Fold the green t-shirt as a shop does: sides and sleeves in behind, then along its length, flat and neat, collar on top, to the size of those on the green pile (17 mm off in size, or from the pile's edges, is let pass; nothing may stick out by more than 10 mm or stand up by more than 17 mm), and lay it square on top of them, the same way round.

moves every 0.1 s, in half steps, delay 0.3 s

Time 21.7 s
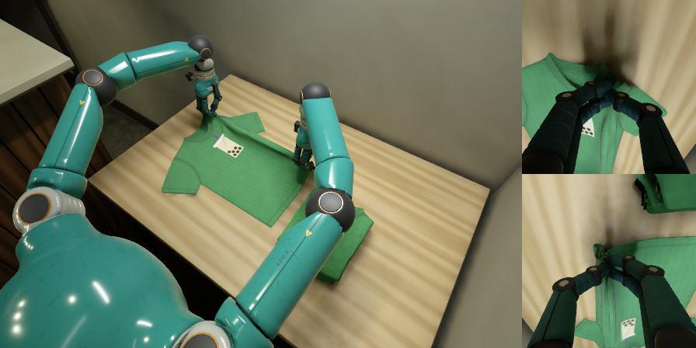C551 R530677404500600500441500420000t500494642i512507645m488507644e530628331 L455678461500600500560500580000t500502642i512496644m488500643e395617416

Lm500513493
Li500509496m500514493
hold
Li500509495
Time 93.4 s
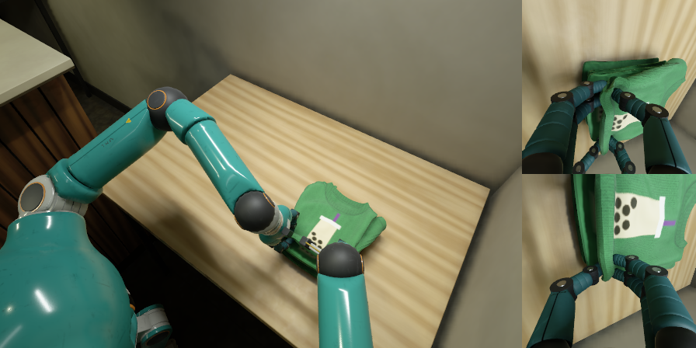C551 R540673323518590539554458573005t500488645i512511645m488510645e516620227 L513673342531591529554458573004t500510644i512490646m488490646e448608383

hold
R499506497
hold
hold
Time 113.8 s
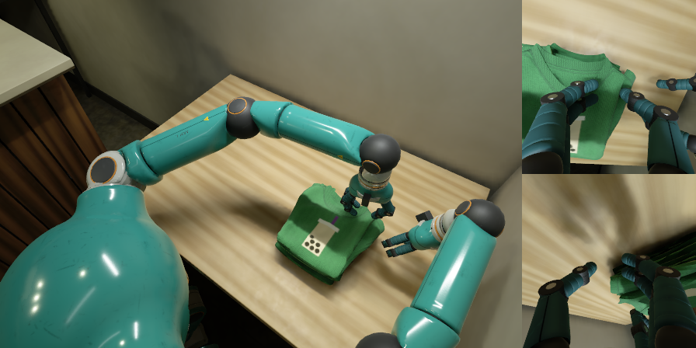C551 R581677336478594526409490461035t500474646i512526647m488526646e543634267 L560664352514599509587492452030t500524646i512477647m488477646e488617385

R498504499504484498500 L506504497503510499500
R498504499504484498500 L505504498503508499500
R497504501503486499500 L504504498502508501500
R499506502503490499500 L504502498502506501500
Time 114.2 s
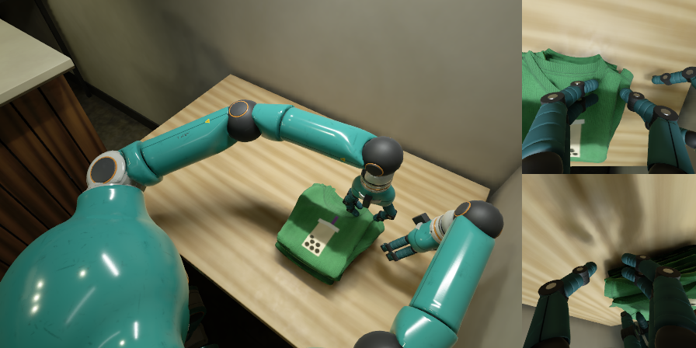C551 R580678336476594525415492448035t500474646i512526647m488526646e543635268 L561665352514599510583493445030t500524646i512477647m488477646e489618384

R500504500503492499500 L503502499502504501500
R498502499503494499500 L503500499502504501500
R498502499500496500500
hold
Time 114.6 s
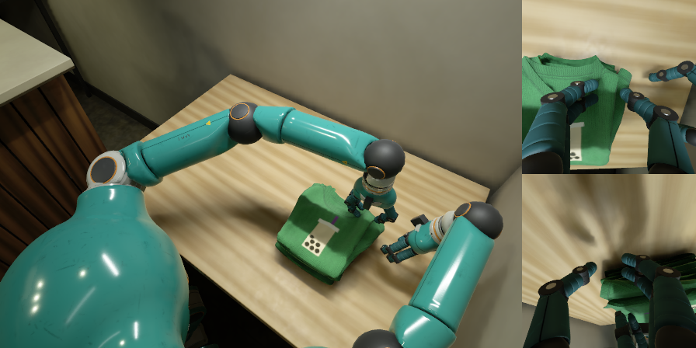C551 R580679337475593525420495440035t500474646i512526647m488526646e543636269 L562666351514598510580494441030t500524646i512477647m488477646e489618382

hold
L500502500t500503500i500497500m500497500
L500504500499500502500i500496500m500496500
L500506500m500497500
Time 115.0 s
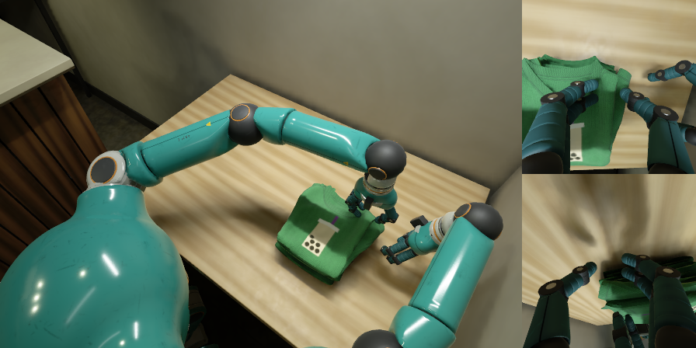C551 R580679336474593525421495438035t500474646i512526647m488526646e543636269 L563666351514598511580495440030t500524646i512477647m488477646e490618382

L500508500500500504500
L500508500499500506500
L500510500499500506500
L503510499499500506500
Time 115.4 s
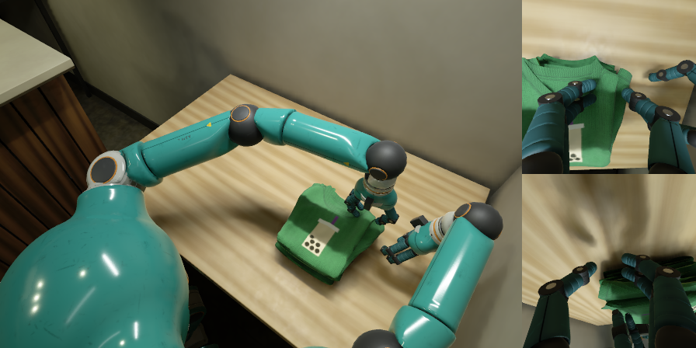C551 R580679336474593525421495438035t500474646i512526647m488526646e543636269 L562667351513599510580496440036t500527646i512474647m488474646e490619381

L503510499499500506500
L500510500500500504500
L500510500500500504500
L500508500
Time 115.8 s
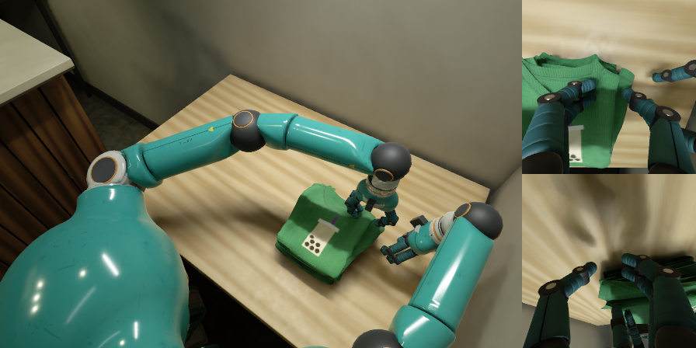C551 R579679336474593525421495438035t500474646i512526647m488526646e543636269 L563669351508599509580499440037t500527646i512473647m488474646e491621379

L500506500501500503500
hold
L500502500
hold
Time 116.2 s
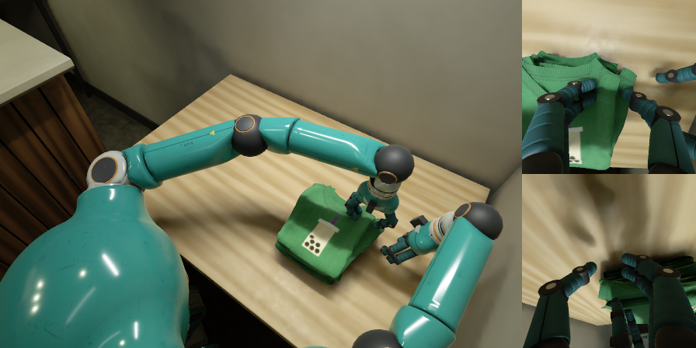C551 R580679336474593525421495438035t500474646i512526647m488526646e543636269 L563671351506599509580501440037t500527646i512473647m488474646e492622377

hold
Lt500497500i500503500m500503500
Lt500496499i500503499m500502500
Lt500498500i500503500m500502500
Lt500496499i500503499m500502499
Lt500497500i500504500m500504500
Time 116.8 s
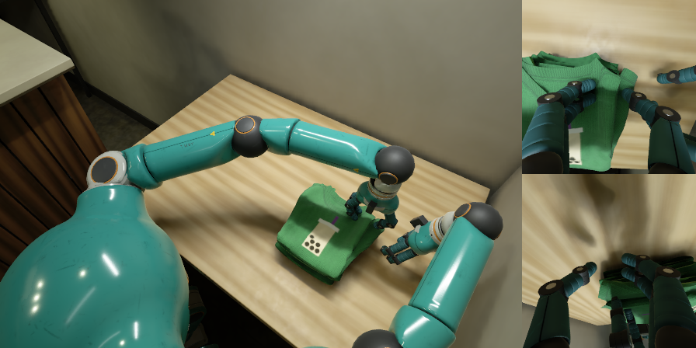C551 R580679336474593525421495438035t500474646i512526647m488526646e543636269 L563671351505599509580502440036t500527646i512474647m488474646e492622376

Li500502500m500502500
Li500502500
Lt500498500i500502500m500501500
L499500502t500494498i500505499m500504499
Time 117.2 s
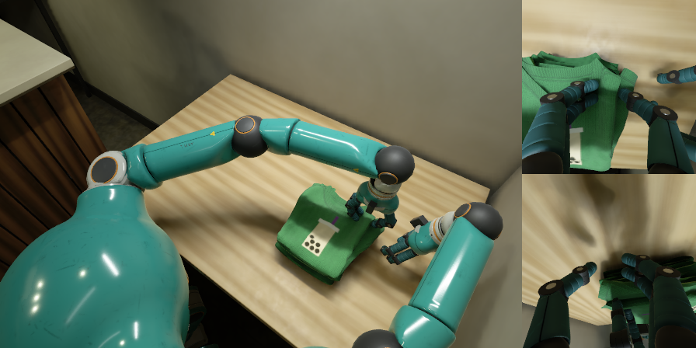C551 R580679336474593525421495438035t500474646i512526647m488526646e543636269 L563671351505599509580502440027t500522645i512478646m488478646e492622376

Lt500497500i500503500m500504500
Li500501500m500501500
Lt500496499i500504499m500504499
Lt500491497i500507498m500507498
Lt500491497i500507498m500507498
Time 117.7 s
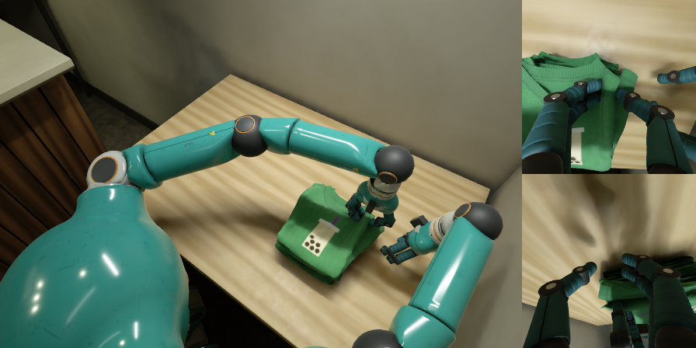C551 R580679336474593525421495438035t500474646i512526647m488526646e543636269 L562671351505599509580502440019t500518644i512482646m488480646e492622376

Li500506499m500506499
Lt500496499i500504499m500504499
Lt500497499i500504499m500504499
Lt500497499
Lt500497500m500503500
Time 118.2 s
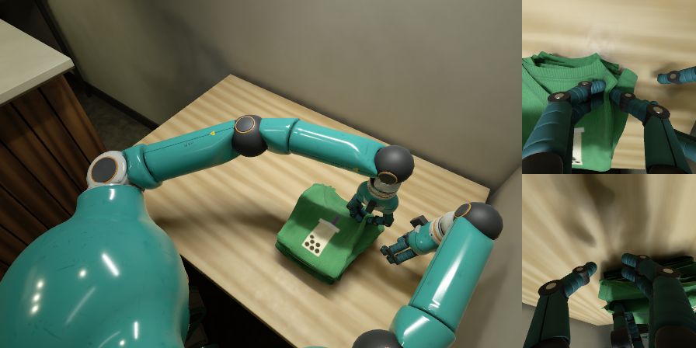C551 R580679336474593525421495438035t500474646i512526647m488526646e543636269 L562671351505599509580502440005t500510642i512489644m488487644e492622376

Li500503500
L499500502m500503500
Lt500496499i500504499m500504499
Lt500495499i500505499
Lm500504499
Lt500495498
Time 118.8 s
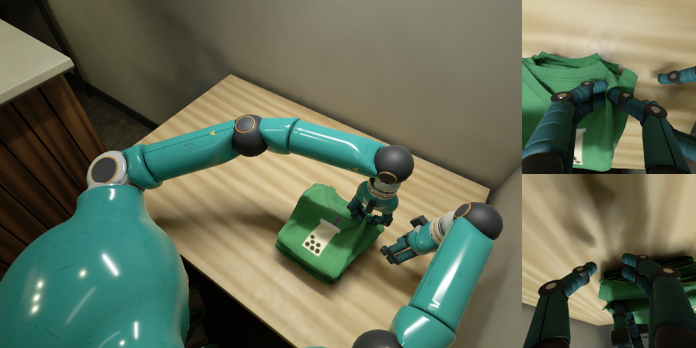C551 R580679336474593525421495438035t500474646i512526647m488526646e543636269 L562671351505599510580502440000t500508643i512491645m488490645e492622377

Lt500494498i500506498m500505499
Lm500506498
hold
Li500507498
Rt500505500i500496500m500496500
R499500502i500495500m500495500 L500498500498500499500t500493497m500506498
R499502502502500501500i500495500 L498494499
R499504502t500503499i500498500m500499500 L498492499499500497500
R499506502t500507498i500496499m500496499 L498490499500500496500
R498504503502498501500t500501500i500499500m500498500e501496503 L497490501498500495500m500506498
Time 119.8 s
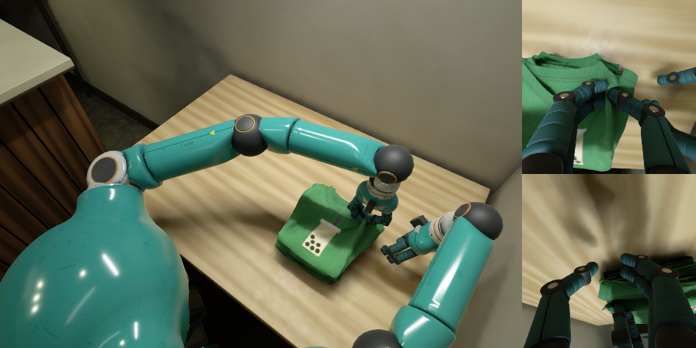C551 R580679336474593525421495438031t500476646i512524647m488524646e543636269 L562671351505599509580502440000t500507644i512491646m488490645e492622377

R498506503t500498500 L497490501499500493500
R500506504502500501500t500497501 L495488502499500493500
R498508503503500502500 L493486501498500492500
R498508503 L493488501498500492500i500507497
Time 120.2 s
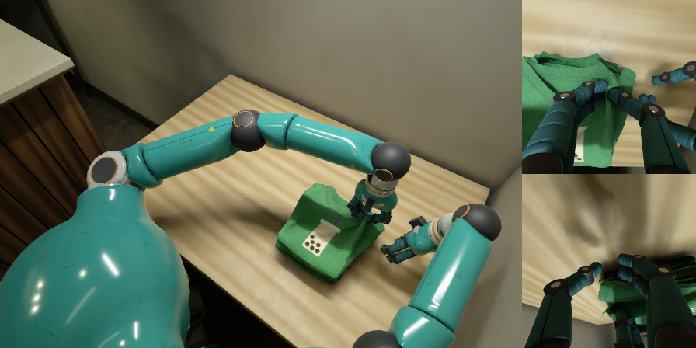C551 R579681337473593526422495438020t500482645i512520646m488520646e543637269 L562669351508599508580499439000t500507644i512491646m488491646e491621380

R498506503503500502500 L493488501499500490500
R497506505 L491488500499502490500
R497506505502498501500 L487486502499500490500
R496506507503498502500 L487488502500500488500
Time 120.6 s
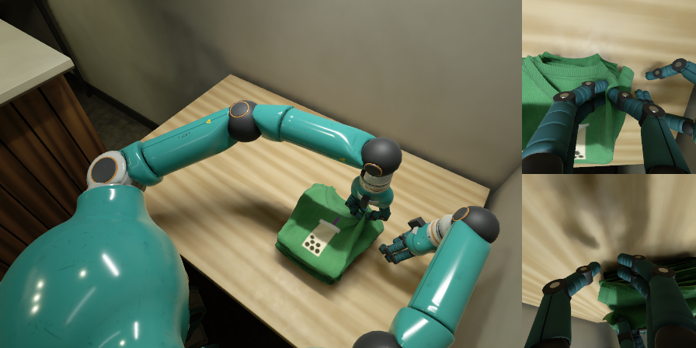C551 R579682338472592527422495437023t500479646i512520647m488520646e543638269 L561666352514599508579493440000t500507644i512491646m488491646e489619385

R497504505 L486490501500500488500
R497504505502500504500 L486492501499502490500
R497504505 L487490502498502492500
R497504505502498501500 L487492502499500493500
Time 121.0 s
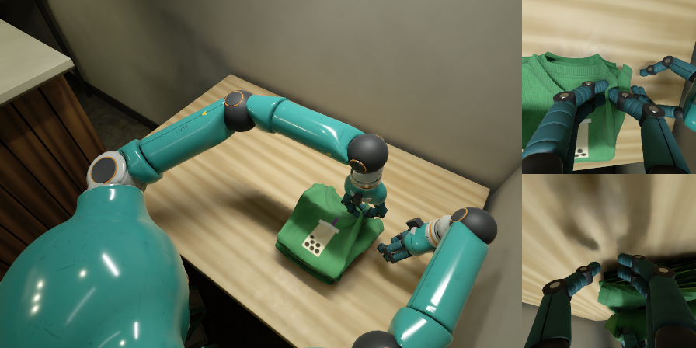C551 R578683339471591529423495437023t500479646i512520647m488520646e543639269 L559664352521598507579487439000t500507644i512492646m488491646e486617392

R497504505502498501500 L486494501499500493500
R497504505503500502500 L486496501499500493500
R498502503 L487496502498500495500
R498500503502500501500 L490498501498500495500
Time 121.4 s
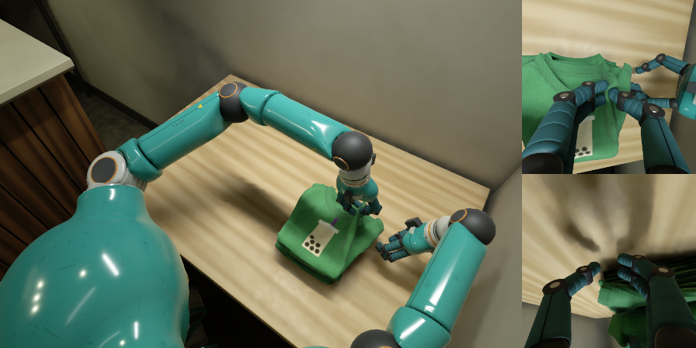C551 R577684340469590530423495436023t500479646i512520647m488520646e543640270 L556662352529596506577481439000t500507644i512492646m488491646e483615397

R496500502502498501500 L490498501498500495500
R496500502 L492498502
R499500502 L495498502499500497500
hold
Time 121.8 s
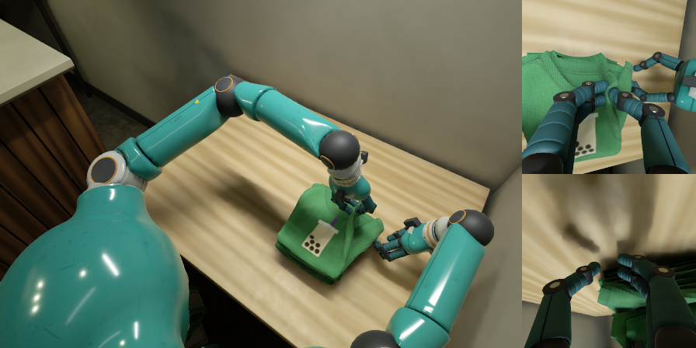C551 R577685341468589532423495436023t500479646i512520647m488520646e543640270 L553661352534594506576476439000t500507644i512492646m488491646e480614401

hold
hold
hold
R499498502
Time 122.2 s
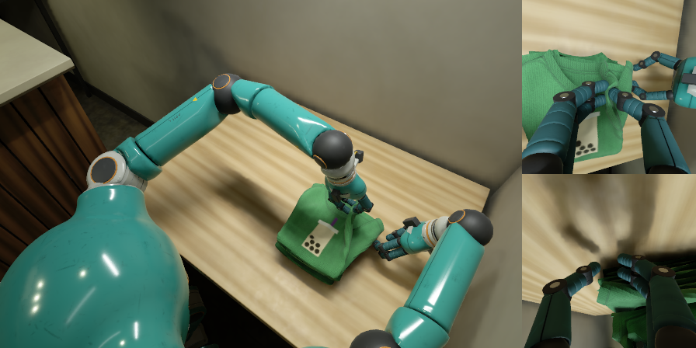C551 R576685342468589532424496435023t500479646i512520647m488520646e543641270 L552661353536593505575474439000t500507644i512492646m488491646e479614403

R499496502
R497492501502500501500
R497490501
R497490501501500503500
R496488502501500503500
